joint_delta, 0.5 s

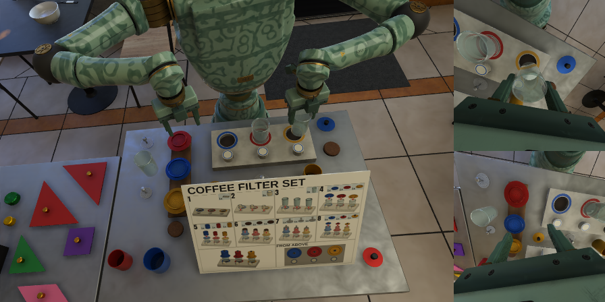R joints 98 61 -89 131 129 -111 95, 359 -240 197, 0 0 -100, -19 98 0, 72. L joints 87 35 -90 118 117 -108 119, 385 115 132, -1 0 -100, -2 100 0, 59. Torso joints 370. Base. Camera 867 -176 838, -52 5 -85, 24 97 -9

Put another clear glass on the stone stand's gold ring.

L482489489507471512514493 B500500500
